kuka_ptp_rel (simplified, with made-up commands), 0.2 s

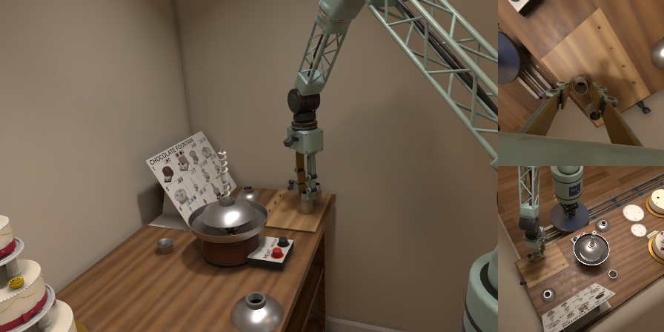R joints 44 45 101 0 34 91, 595 -554 99, 0 0 -100, 70 -71 0, 50. Torso joints 103. Camera 286 708 665, 37 -87 -33, -93 -36 -7

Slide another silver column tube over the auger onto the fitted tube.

GRIP(23.2)
